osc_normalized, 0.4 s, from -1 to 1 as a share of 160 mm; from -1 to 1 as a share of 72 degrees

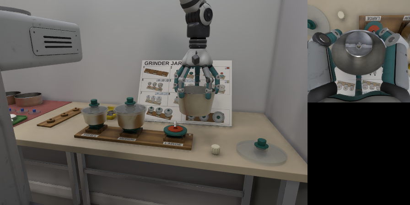R 482 -350 189, 0 0 -100, 82 57 0, 131, tips 0 -74 147, 70 -23 147, 43 60 146, -43 59 147, -69 -23 146. Base. Camera -237 -368 346, 93 23 -27, 24 -97 -1

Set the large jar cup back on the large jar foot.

[-0.158, 0.307, 0.056, -0.004, -0.002, -0.015, -0.46, 0.000, 0.000, 0.000, 0.000, 0.000, 0.000, 0.000, 0.000, 0.000, 0.000, 0.000, 0.000, 0.000, 0.000, 0.000, 0.000, 0.000, 0.000]
